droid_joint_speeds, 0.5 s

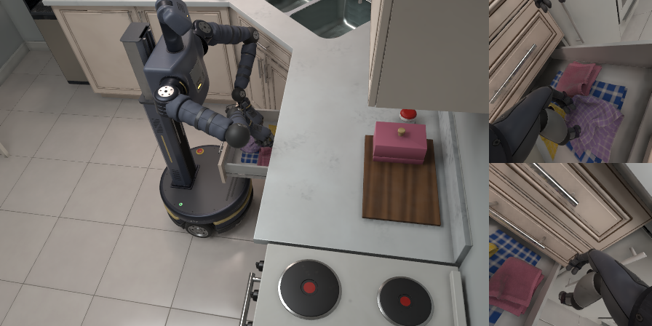R joints 85 23 -128 127 -159 83 -55, 405 -71 692, 7 0 -100, 100 1 7, 44, tips 15 17 125, 24 76 126, 6 76 125, -10 40 66, -22 40 59. L joints 50 47 -119 118 -11 -53 89, 298 130 548, -4 2 -100, -86 51 5, 31, tips 15 -23 124, 24 -70 125, 6 -70 125, -10 -40 66, -21 -39 60. Torso joints 573. Base. Camera 765 -1379 2196, -22 60 -77, 97 21 -11

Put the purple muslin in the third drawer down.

[0.00, 0.00, 0.00, 0.00, 0.00, 0.00, 0.00, 0.54, 0.000, 0.000, 0.000, 0.000, 0.000, 0.000, 0.000, 0.000, 0.000, 0.000, 0.000, 0.000, 0.000, 0.000, 0.000, -0.21, 0.04, 0.13, 0.10, -0.03, -0.43, 0.35, 0.67, 0.000, 0.000, 0.000, 0.000, 0.000, 0.000, 0.000, 0.000, 0.000, 0.000, 0.000, 0.000, 0.000, 0.000, 0.000, 0.000, 0.000, 0.000, 0.000]
